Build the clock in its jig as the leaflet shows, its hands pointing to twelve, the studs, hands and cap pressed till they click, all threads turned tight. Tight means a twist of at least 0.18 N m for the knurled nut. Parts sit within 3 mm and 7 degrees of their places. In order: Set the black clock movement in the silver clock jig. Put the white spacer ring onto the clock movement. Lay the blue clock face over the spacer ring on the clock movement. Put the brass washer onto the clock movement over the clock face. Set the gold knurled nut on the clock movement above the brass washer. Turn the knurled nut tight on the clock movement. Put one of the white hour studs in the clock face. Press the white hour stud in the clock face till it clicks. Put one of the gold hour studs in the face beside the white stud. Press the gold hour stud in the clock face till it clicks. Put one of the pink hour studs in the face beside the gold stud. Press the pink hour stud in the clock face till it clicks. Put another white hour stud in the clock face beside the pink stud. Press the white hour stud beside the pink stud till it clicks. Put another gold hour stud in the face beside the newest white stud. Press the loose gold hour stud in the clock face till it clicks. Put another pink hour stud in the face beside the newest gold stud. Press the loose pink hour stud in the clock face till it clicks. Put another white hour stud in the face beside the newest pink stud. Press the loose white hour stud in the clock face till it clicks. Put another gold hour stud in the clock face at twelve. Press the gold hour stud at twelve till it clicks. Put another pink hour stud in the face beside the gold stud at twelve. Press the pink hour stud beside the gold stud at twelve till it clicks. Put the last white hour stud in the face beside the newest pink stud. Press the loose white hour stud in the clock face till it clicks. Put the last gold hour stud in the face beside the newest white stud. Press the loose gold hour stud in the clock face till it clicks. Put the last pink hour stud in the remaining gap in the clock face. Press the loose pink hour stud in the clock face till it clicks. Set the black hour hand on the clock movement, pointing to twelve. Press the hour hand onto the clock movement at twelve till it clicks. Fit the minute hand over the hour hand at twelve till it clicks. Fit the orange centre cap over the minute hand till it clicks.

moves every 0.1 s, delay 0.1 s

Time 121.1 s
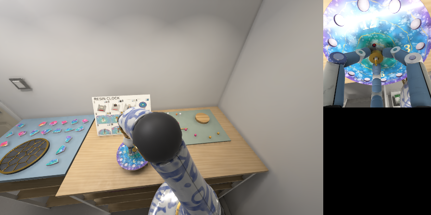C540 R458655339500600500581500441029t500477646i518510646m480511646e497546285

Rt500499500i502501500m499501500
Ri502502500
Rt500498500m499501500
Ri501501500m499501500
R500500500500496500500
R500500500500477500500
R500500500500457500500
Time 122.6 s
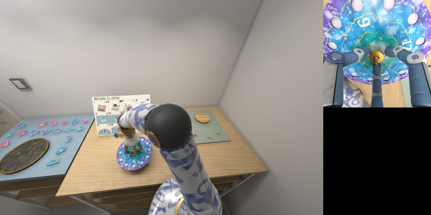C540 R458655339500600500558500581033t500475646i521512646m478512646e503545291

R500499500500444500500
R500500500500444500500
R500500500499444500500
R500499500499444500500
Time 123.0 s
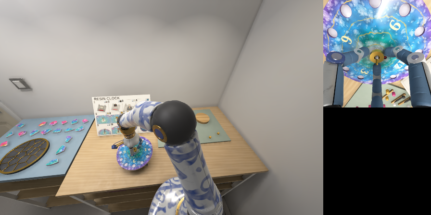C540 R458655339500600500480500598033t500475646i521512646m478512646e506545294

R500500500500444500500
R500500500500444500500
R500500500500444500500
R500500500500445500500
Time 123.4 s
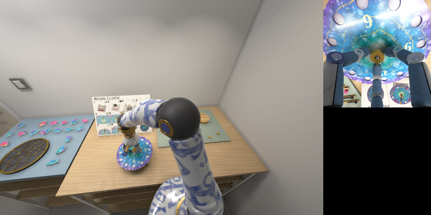C540 R457654339500600500414500551033t500475646i521512646m478512646e509545298

R500500500500444500500
R500499500500443500500e504501505
R500499500500444500500
R499499499500443500500
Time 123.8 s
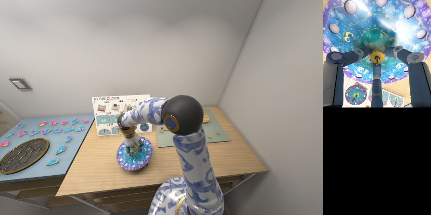C540 R457655339500600500404500472033t500475646i521512646m478512646e512546300

R500500500500445500500
R500500500500444500500
R500500500501444500500
R500500500501443500500
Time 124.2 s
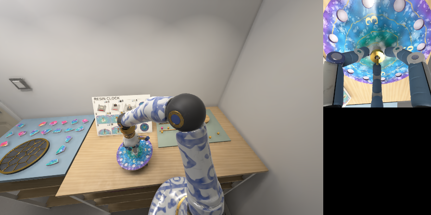C540 R457654339500600500465500406033t500475646i521512646m478512646e515547305

R500500500500444500500
R500500500500444500500
R500499500500444500500
R500499499500448500500
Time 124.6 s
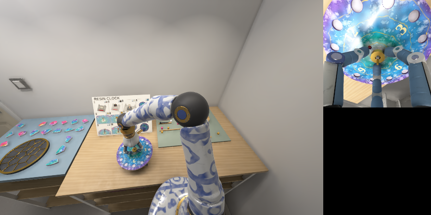C540 R457655339500600500537500407033t500475646i521512646m478512646e518548308

R500500500500467500500
hold
R499500500500498500500
Rt500502500i499499500m502499500
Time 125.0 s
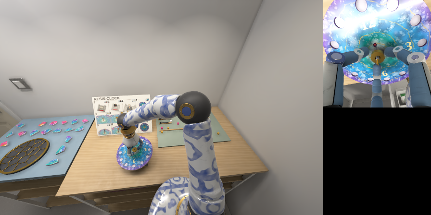C540 R457655339500600500577500436033t500475646i521512646m478512646e521550312

Rt500504500i497498500m504498500
hold
Rt500504500i497498500m504498500
Rt500504500i501500500m504498500
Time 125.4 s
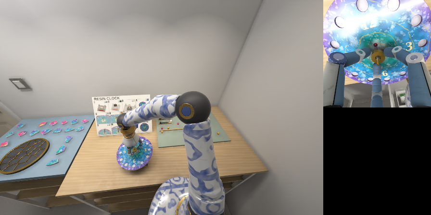C540 R457655339500600500577500436028t500478646i519511646m481511647e521550312

Rt500499501i499500500m501500500
Rt500502499i495497498m505497497
Rt500506497i488493495m511494494
Rt500511494i483490491m517491490
R500499500t500511495i483490491m517491491
R500499500500504500500t500510495
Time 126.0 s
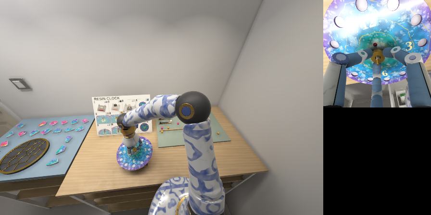C540 R457655339500600500577500436022t500482645i518510646m483509646e521550312

R500499500500522500500
R500499500500541500500
R500499500500551500500i483492491
R501499500500554500500
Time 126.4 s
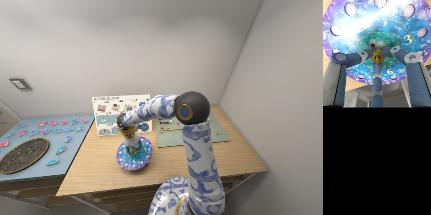C540 R457655339500600500554500416021t500482645i518509646m484509645e519549310

R501500500500553500500
R500499500500553500500
R500499500500553500500
R500500500500554500500i482494491m514490492
